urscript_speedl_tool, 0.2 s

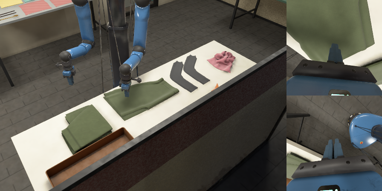R -534 1174 1365, -1 100 -6, 17 6 98, 8. L -117 1174 1233, 0 100 0, -17 0 -99, 0. Base. Camera 1246, 0 69 72, 100 0 0

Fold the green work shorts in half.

speedl(in_tool([-0.200, -0.010, 0.001, -0.05, 0.02, 0.47]), a=5) # right
rq_move(203) # right
speedl(in_tool([0.009, 0.055, 0.001, 0.01, 0.00, 0.47]), a=5) # left
rq_move(203) # left
set_base([0.000, 0.000, 0.00])
